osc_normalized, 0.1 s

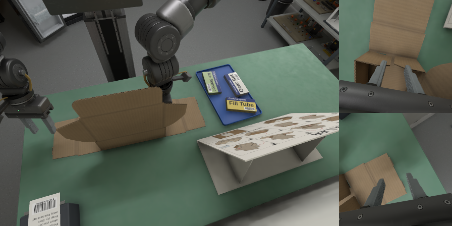R 538 -238 73, 29 -4 -96, -25 -97 -4, 50. L 555 151 83, 1 0 -100, 100 -3 1, 41. Base. Camera 872 77 629, -47 16 -87, 25 97 4

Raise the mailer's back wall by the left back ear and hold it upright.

[0.014, -0.101, -0.060, -0.022, -0.021, 0.123, 0.09, 0.000, 0.000, 0.000, 0.000, 0.000, 0.000, 0.23, 0.000, 0.000, 0.000]
